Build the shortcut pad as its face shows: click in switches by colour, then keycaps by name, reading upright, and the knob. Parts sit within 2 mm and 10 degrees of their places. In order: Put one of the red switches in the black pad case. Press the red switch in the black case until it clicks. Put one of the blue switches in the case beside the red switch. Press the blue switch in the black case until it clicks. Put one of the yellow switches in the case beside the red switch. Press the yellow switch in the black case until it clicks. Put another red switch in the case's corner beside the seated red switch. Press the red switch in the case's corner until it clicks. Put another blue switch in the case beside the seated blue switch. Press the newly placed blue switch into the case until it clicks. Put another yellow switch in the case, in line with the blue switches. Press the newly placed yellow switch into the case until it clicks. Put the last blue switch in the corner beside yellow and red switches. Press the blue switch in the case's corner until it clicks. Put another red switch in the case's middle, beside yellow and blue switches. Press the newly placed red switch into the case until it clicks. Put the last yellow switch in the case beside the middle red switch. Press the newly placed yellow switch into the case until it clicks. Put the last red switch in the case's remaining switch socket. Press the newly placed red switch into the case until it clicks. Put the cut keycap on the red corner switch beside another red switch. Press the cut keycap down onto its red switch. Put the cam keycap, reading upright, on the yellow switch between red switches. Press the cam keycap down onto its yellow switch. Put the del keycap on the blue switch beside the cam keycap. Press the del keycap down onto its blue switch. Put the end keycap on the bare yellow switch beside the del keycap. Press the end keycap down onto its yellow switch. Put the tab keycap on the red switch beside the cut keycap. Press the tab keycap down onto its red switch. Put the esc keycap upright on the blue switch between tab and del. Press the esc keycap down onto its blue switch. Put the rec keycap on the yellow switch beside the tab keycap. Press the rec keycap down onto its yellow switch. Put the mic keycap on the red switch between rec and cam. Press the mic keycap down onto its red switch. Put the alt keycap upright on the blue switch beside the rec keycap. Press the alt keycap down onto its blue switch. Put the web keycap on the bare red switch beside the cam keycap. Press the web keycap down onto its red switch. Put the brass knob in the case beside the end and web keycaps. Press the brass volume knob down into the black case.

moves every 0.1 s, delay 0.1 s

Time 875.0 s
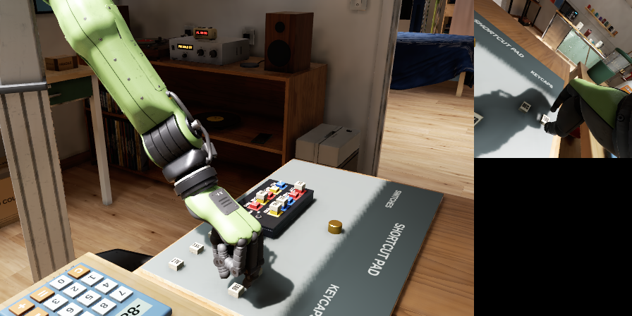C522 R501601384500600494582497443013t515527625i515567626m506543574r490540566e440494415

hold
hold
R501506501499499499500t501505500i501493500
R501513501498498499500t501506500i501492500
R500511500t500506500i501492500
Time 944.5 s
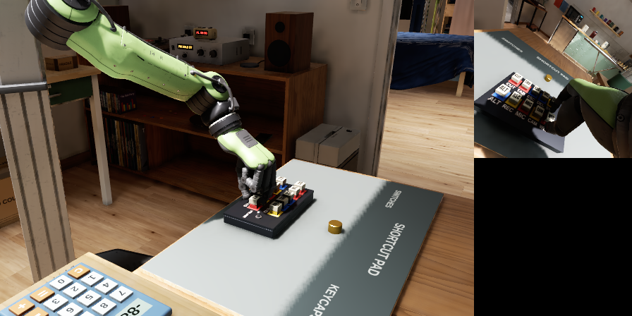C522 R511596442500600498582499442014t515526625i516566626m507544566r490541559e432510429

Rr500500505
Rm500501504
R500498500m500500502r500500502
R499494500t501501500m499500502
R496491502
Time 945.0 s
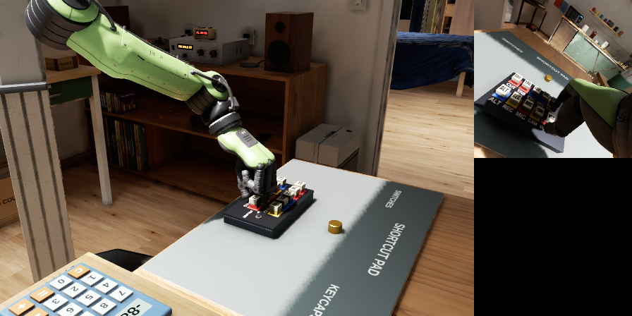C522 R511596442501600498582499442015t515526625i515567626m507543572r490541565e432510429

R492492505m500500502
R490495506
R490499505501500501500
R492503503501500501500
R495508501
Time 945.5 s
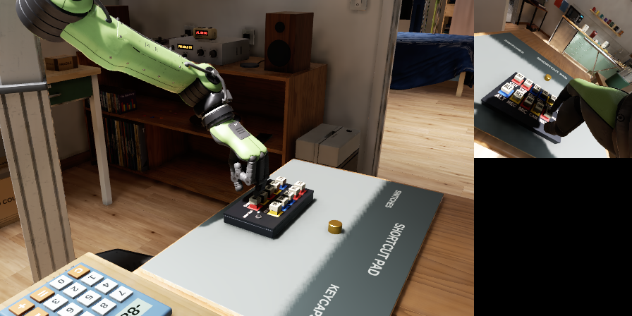C522 R507593444500600499582500442014t515527625i515567626m507543574r490540566e431506426

R498510498500500501500
R498513497
R497515496501500502500
hold
hold
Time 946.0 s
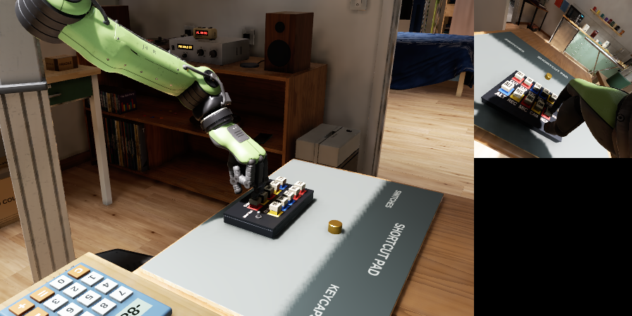C522 R507594443500600500582500443013t515527625i515565624m507543574r490540566e431507427

hold
Ri500504502
R495509499500500502500t499495499i499510502
R495501499i499512502
R500492498498500500500t500496500i499512502
R509483497495500499500
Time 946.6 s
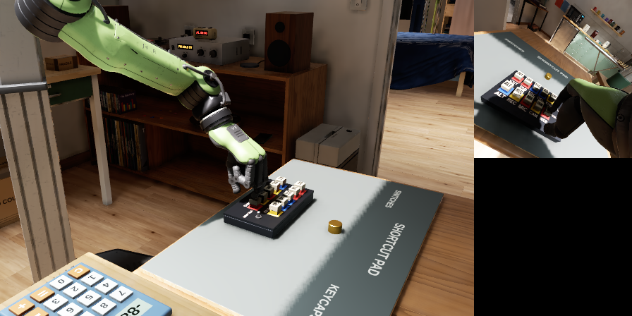C522 R506594443500600499582500443018t515523624i515570626m507543574r490540566e431506426

R522485495493500499500i500499499
R538494491493500498500i500496499
R547501486493500499500i500496499
R551503484494500499500
R551503484495500500500
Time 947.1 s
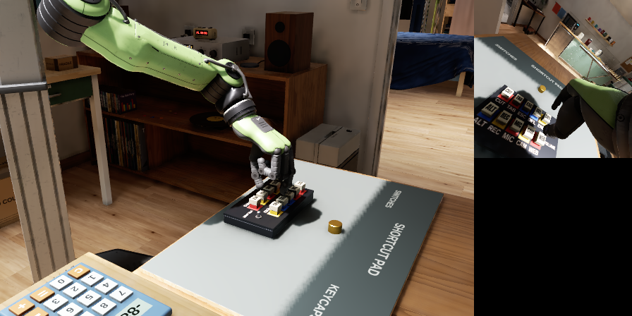C522 R521589438502599488582492443022t515522625i515573626m507543574r490540566e439510430

R551502484495500501500
R546505485497500502500
R538512487499500502500
R526516490500500502500
R513518494501500503500
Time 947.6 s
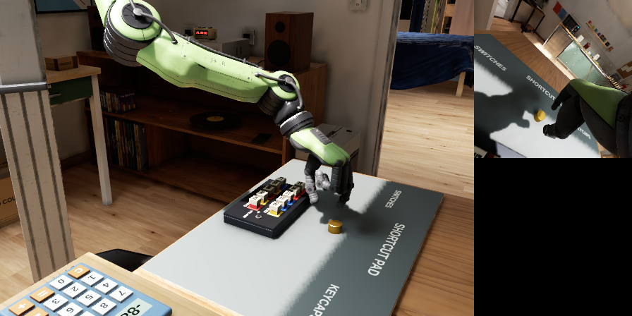C522 R546594431499598482582491444021t515522625i515572625m507543574r490540566e458519446

R503514497
hold
hold
R500499499
R500500499500500500500
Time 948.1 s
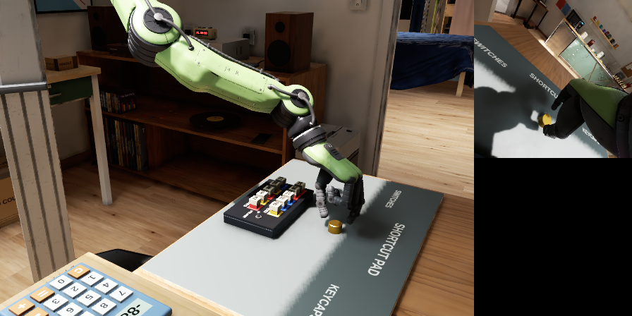C522 R549600429496599483582494444021t515522625i515572625m507543574r490540566e464520453

hold
R500503500t500506500i500495500
R499509501501499501500
R499512501t500506500i500495500
R500509500501500500500t500505500i500495500
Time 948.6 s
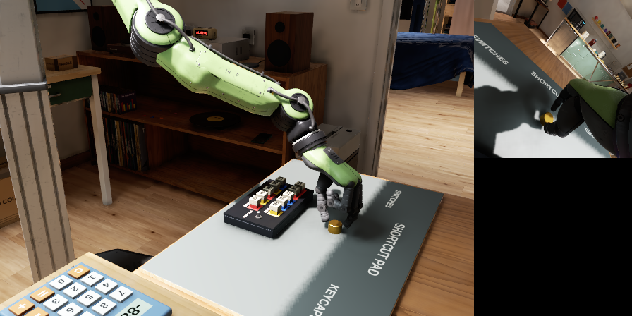C522 R549602429495599484583495444014t515527625i515568625m507543574r490540566e465521454

R500505500t500500499i500495500
Rt500501500i500499500
R500501500500500500500t501507498i501495498m500500499r500500499
Rt501512497i502490497m500500497r500500497
Rt501514496i502488496
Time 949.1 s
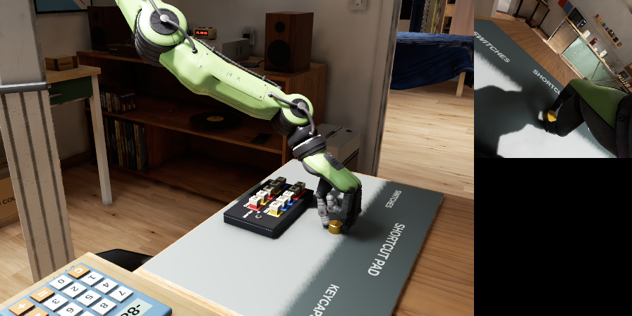C522 R549604429495599485583496444011t515529624i515566625m507543574r490540565e467521456

Rm500500497r500500497
R500494500499500499500i501488497m500500497r500500497
R499484500498500498500m500500497
R495475500497500498500m500500497r500501497
R487471501496500498500
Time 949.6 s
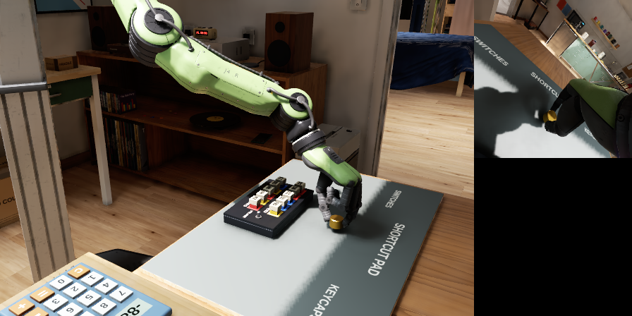C522 R549600429497599483583493444010t515530624i515565625m507543569r490541561e464521453

R475475503497500498500m500500497r500501497
R461484503
R452493504m500500497r500501498
R449497504
R451499504501500502500
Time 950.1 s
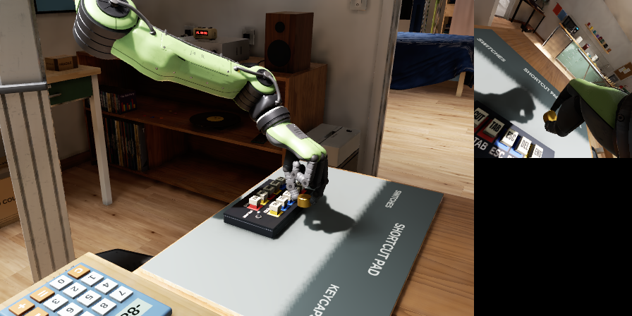C522 R530590430499598480583489445010t515530624i515565625m507543565r490542557e447514436

R456502504502500502500t502512497m500501499r500501499
R467507503503500502500
R479513501503500502500
R489513501
R496507501501500501500
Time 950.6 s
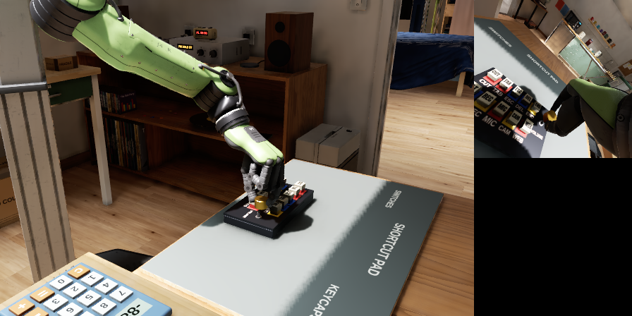C522 R512593431496599484583494444011t515530624i515565625m507544563r490543556e436506427

hold
hold
hold
R500501501
R500502501
R500504501501500500500
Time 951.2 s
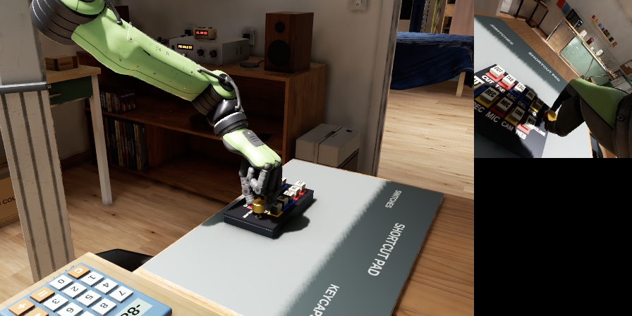C522 R512594431495599484583495444011t515530624i515565625m507544563r490543556e436507428

R500505500
R500506500
R500506500500500501500
hold
hold
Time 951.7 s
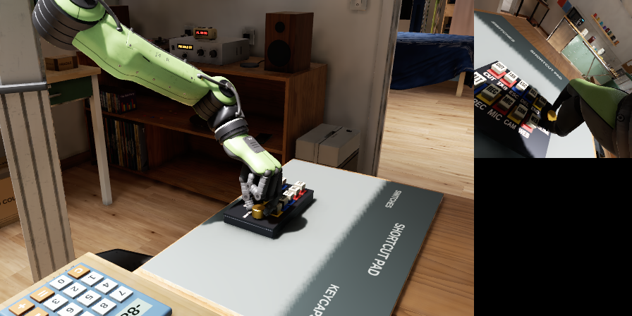C522 R512597431494599485583497444011t515530624i515565625m507544563r490543556e435510429

hold
Rt501506499i501494499
Rt500501500i500499500
Rt500499500i500501500
Rt500497500i500503500
Rt500496500i500504500
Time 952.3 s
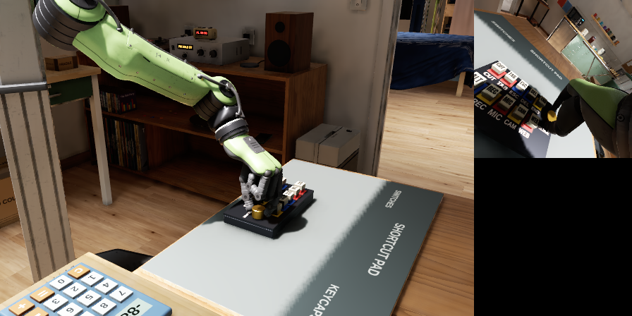C522 R512597431494599485583497444013t515528625i515567626m507544563r490543556e435510429

Rt500495500i500505500m500499503r500499502
Rt500496500i500503500m500500506r500499505
Rm500500506r500499505
Rm499500506r500499505
Rm499500505r500499505
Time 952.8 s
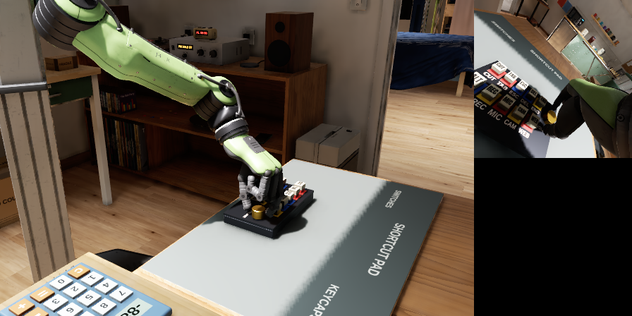C522 R512597431494599485583497444021t515522624i515572626m507544569r490542561e435510429

R499498500m500499503r500499504
R499493501500500499500m500500502r500499503
R496490503
R491491505
R488495507500500501500
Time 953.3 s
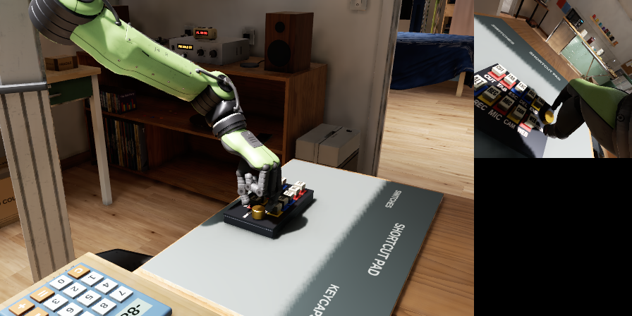C522 R511594432495599485583496444021t515522624i515572626m506543574r490540566e435508428

R488499508501500501500
R491504506501500501500
R495509501501501501500
R498511498501501501500
R497515496501500502500
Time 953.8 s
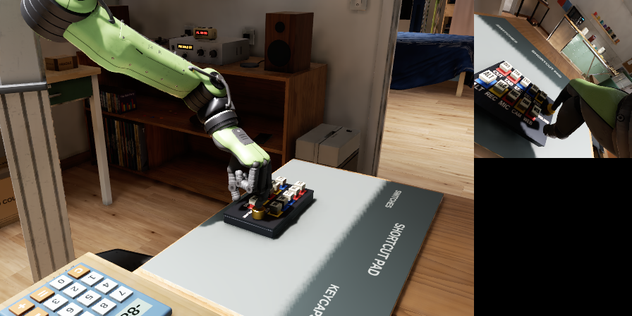C522 R507594435494599487583498444021t515522624i515572625m506543574r490540566e433507427

R496517496
hold
Ri501502501
R495516497i501503502
hold
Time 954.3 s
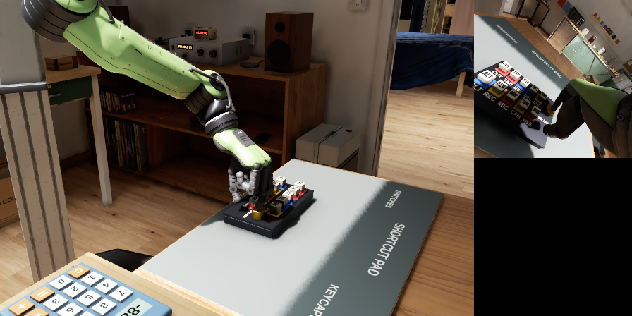C522 R507595434494599487583497445019t515522624i515569624m506543574r490540566e433507427

Ri500505502
R494511498t500491500i500515502
R494502498500501502500t500487500i501522501
R495489498498501500500i501524501
R496474501498500498500i500513499
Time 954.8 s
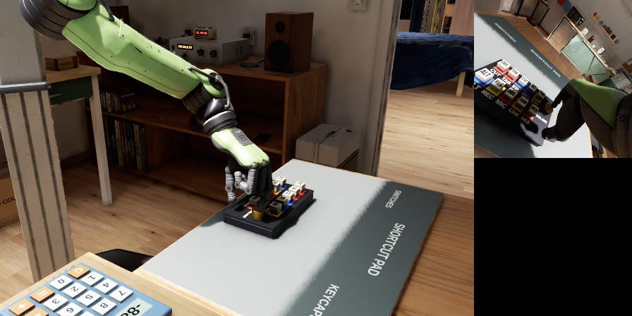C522 R506594433494599486583497444037t515513625i516585626m506543574r490540566e433506426

R490464504497500497500i499498500
R483460507496501498500i499493500
R478463508495501499500i499494500
R474468508495501500500i500497500
R474474507496501500500
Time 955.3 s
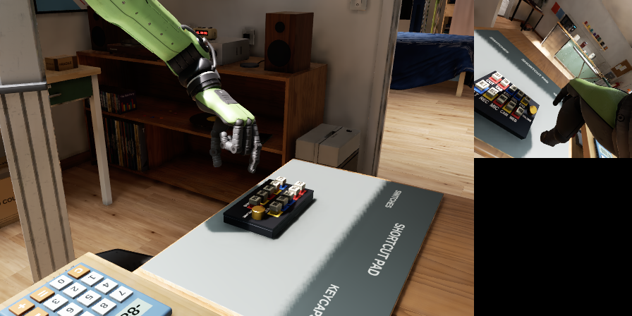C522 R499574435498598479582490444041t515509624i515585626m506543574r490540566e441484416

R476480506497501500500
R483487505497501500500
R492494502
hold
hold
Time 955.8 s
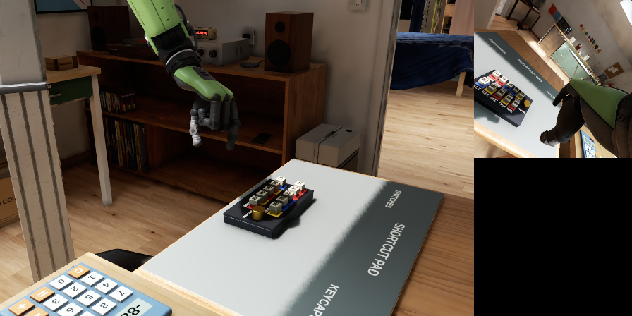C522 R490566438498597475581487443040t515509624i515585626m506543574r490540566e454470415

R500501500
hold
hold
hold
hold
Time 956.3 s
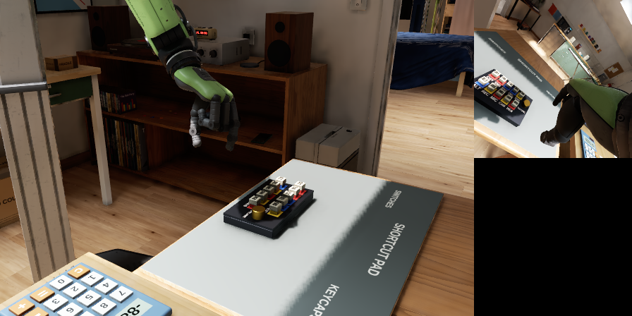C522 R490566438497597475581487443040t515509624i515585626m506543574r490540566e453470415

hold
hold
hold
hold
hold
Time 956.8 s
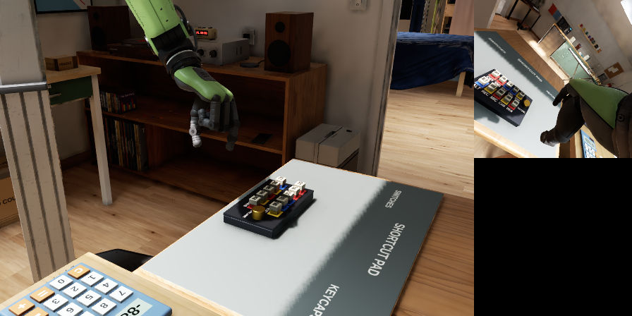C522 R490566437497597475581487443040t515509624i515585626m506543574r490540566e453470415

done
